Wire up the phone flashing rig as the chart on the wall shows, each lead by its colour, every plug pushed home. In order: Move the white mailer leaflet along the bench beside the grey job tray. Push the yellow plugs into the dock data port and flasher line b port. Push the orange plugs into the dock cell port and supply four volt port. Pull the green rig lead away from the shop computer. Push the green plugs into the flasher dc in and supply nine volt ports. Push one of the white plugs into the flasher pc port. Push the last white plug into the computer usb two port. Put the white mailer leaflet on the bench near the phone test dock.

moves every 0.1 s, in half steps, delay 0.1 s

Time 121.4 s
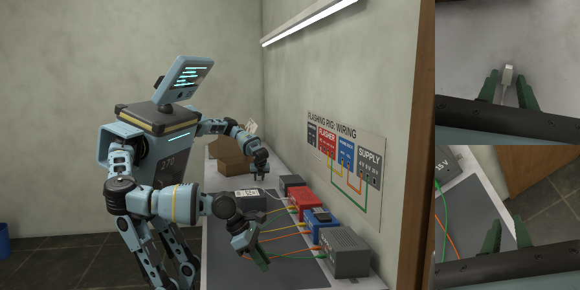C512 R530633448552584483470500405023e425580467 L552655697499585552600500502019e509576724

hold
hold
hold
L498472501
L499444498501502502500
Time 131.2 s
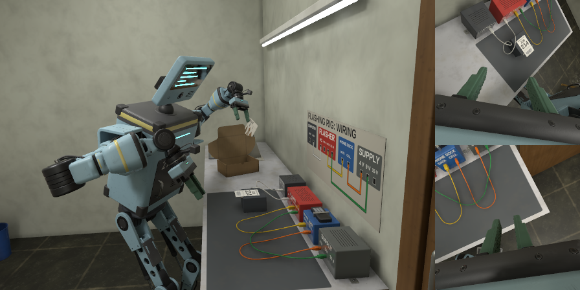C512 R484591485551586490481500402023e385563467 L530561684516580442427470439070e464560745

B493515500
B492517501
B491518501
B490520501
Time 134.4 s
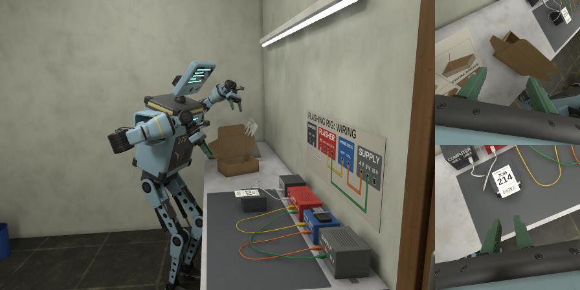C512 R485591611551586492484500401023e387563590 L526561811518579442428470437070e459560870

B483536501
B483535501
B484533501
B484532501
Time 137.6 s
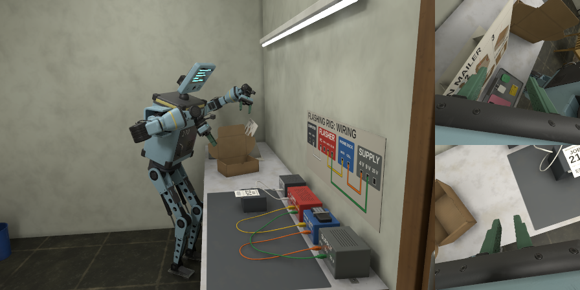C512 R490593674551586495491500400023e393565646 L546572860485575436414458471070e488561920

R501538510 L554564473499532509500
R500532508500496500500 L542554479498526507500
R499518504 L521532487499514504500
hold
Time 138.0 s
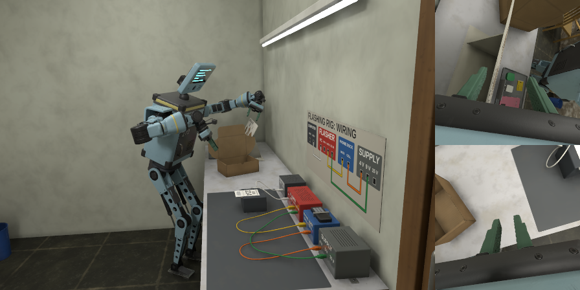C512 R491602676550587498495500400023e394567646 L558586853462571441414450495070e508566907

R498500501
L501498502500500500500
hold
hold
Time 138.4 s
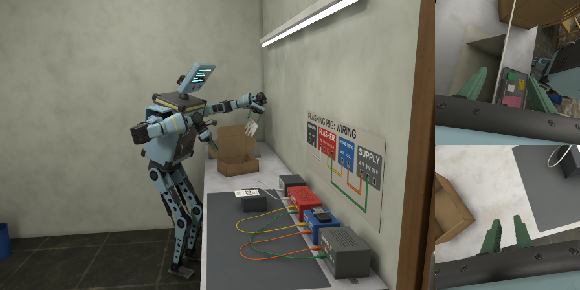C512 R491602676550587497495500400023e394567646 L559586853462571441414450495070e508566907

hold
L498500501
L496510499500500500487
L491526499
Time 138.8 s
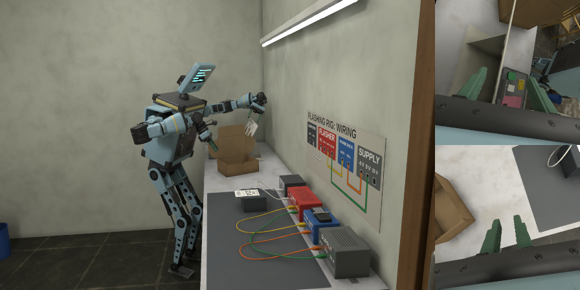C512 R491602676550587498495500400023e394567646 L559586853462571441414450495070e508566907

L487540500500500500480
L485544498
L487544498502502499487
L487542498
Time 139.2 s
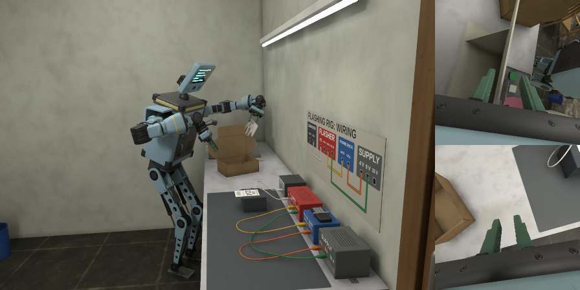C512 R491602676550587498495500400023e394567646 L556594853462571441414450495036e504567910

L489532499
L494516502
hold
hold
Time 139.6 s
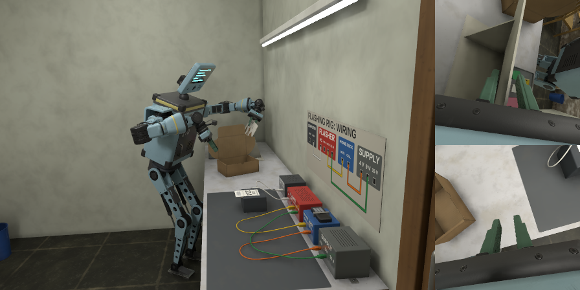C512 R491602676550587498495500400023e394567646 L554600853461572442414450496031e503568911

L501500497500500500470
hold
L500500500
hold
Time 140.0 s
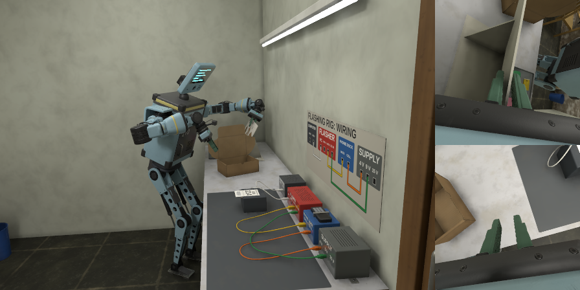C512 R491602676550587498495500400023e394567646 L554600853461572442414450496008e503568911

hold
hold
L500498500
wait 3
L500470500
L500440500
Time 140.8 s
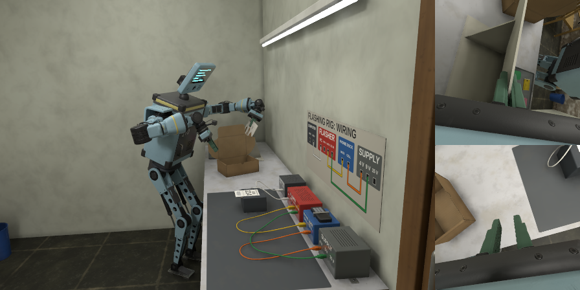C512 R491602676550587498495500400023e394567646 L554600853462572442413450495003e503567911

L497424499
L494424500498496501500e502482499
L491434499498480501500e481482514
L489448499499464498500e458482532
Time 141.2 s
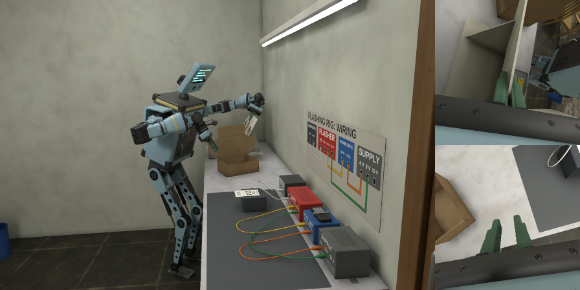C512 R491602676550587497495500400023e394566646 L553584853463572441414450493003e502564911

L485458500500452500500
L484458501500446500500
L481458500500442500500
L482458497500444500500
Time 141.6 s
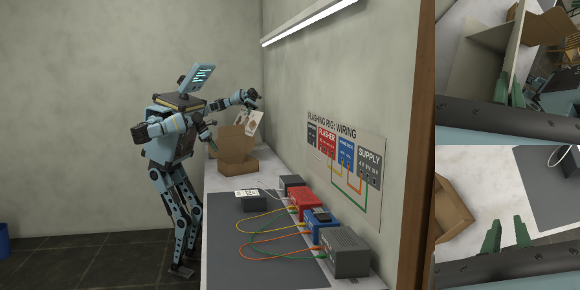C512 R491602676550587498495500400023e394567646 L551576853484572432420451466003e492562918

L486456494498444501500
L489452491498450501500
L488436481500466500500
L487420466500482500500
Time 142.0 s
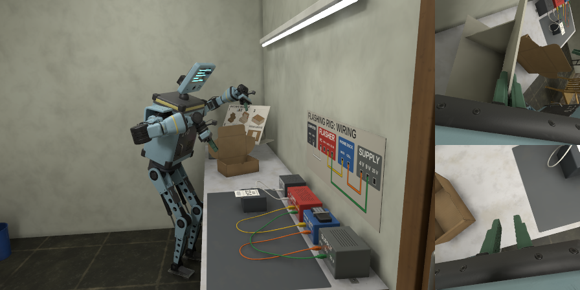C512 R491602676550587498495500400023e394567646 L547565851516572432443451435003e479559923

L493412452498488501500
L498408446498488501500
L500406446497488499500
Re500498500 L499404444496490499500e586480446
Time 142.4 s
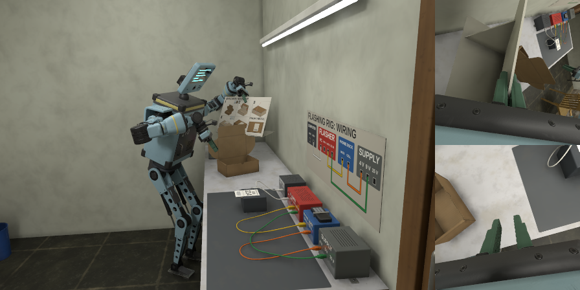C512 R491602676550587497495500400023e394567646 L545547841522573435450451428003e496559915

L499406444496490499500
L497406444497488499500
L499408444497488499500
L500408446497490499500
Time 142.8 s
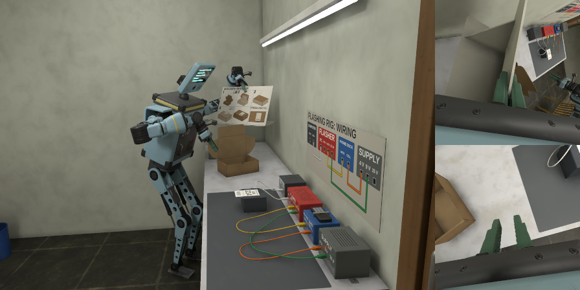C512 R491602676550587497495500400023e394566646 L545526830527572437456451425003e513550900

L499414450497490499500
L497426457497492499500e519440448
L498456473497494499500e504460474
L500484492e498486494
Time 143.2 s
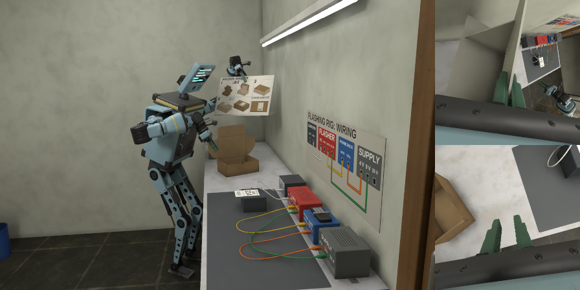C512 R491602676550587497495500400023e394566646 L545511820531572438461451422003e518539890

hold
L499498503
hold
B501498499
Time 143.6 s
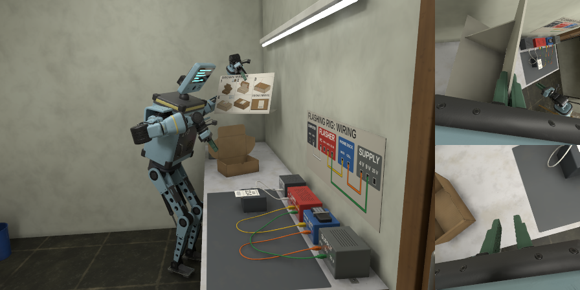C512 R491602676550587497495500400023e394567646 L545509820533572438462450422003e518538889

B502494497
B503490494
B504487492
B506483489
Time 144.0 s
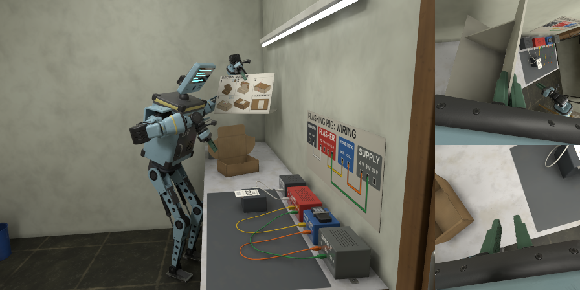C512 R490602674550587497494500400023e392567644 L545509817532572438461450423003e518538886

B507480487
B508477485
B509473484
B510470482
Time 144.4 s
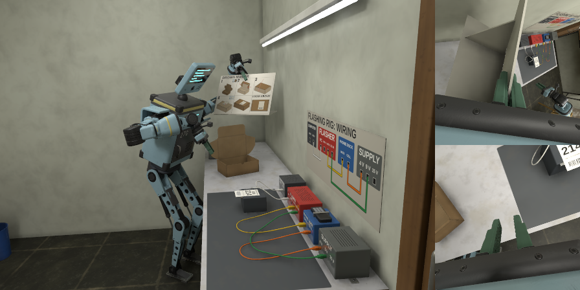C512 R484602662550587495490500400023e386567636 L545509803530572437458450424003e521538873

B511468480
B511466479
B511464478
B512463477
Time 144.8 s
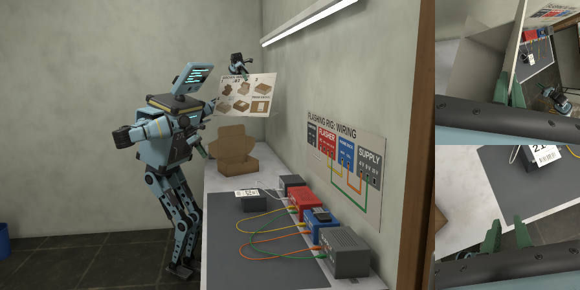C512 R475602644549587492484500401023e376567624 L544509781526572435454450427003e524538853

B513462476
B513461476
B513461476
B512461476
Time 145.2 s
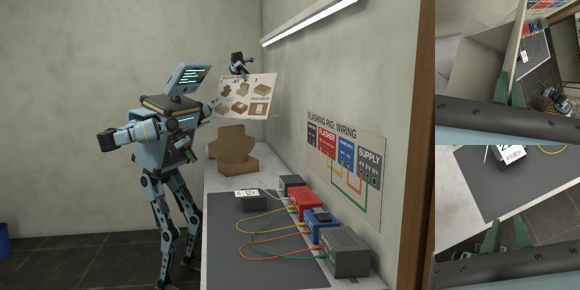C512 R463602623549587489477500403023e362567610 L541509754521572434449450430003e526538828

B512461476
B512462476
B512464477
B512465479
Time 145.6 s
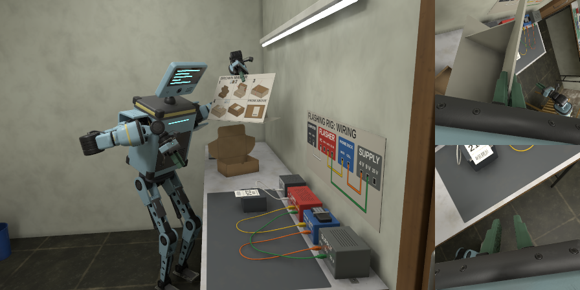C512 R446602600548587485470500405023e343567594 L535509725516572432443450434003e527538796

B511467480
B510469481
B509472483
B508475485
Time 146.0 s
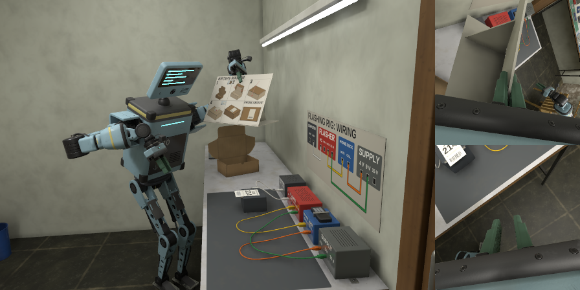C512 R434602584547587482464500407023e331567584 L529509703512572431439451438003e525538776

B507479486
B506482488
B505486491
B504489494
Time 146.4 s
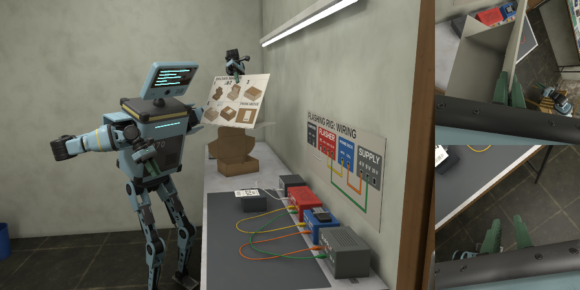C512 R425602574546587480460500408023e323567579 L525509690509572431437451440003e524538764

B503493496
B502497497
B505497494
B514492484
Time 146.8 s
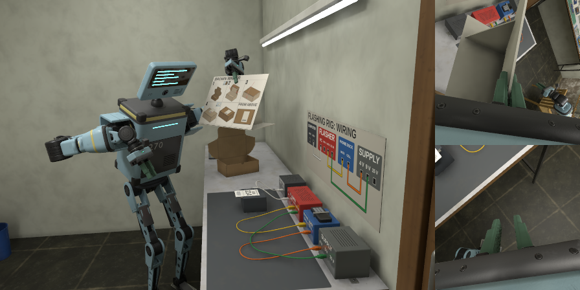C512 R422602571546587480459500409023e320567578 L523509686508572431436451441003e524538759

B525484471
B536477458
B544471449
B550467442
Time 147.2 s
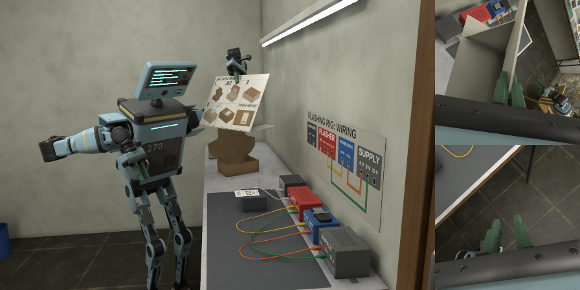C512 R412602556544587475451500413023e310567571 L524509660501572430431450448003e533538728

B552465439
B552466439
B548468443
B542472450
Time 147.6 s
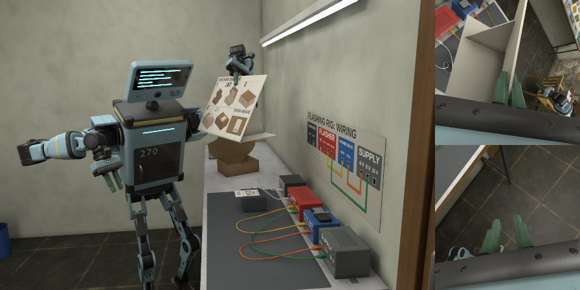C512 R389602528538587468436500423023e291567562 L518509610489572431422450461003e539538677

B535478459
B525485471
B513492484
hold
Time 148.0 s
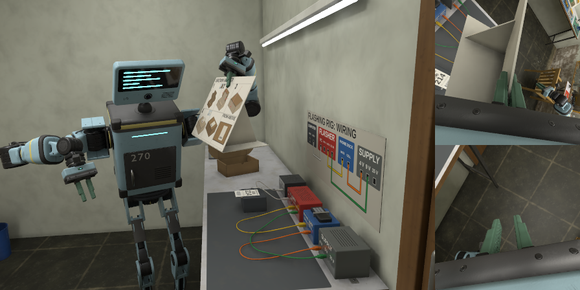C512 R374602514535587464428501430023e282567559 L510509582482572433419451469003e539538652

hold
hold
hold
hold
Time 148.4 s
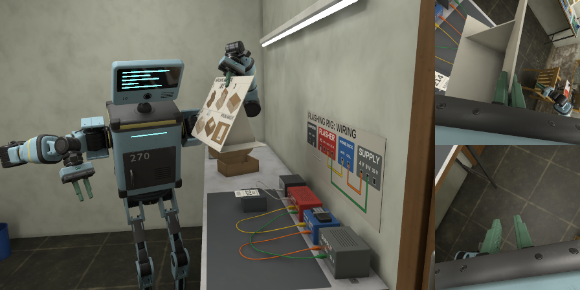C512 R373601515535586464428500431023e281567559 L510509583481571433419450470003e539538651

hold
hold
hold
L511526481500502500500
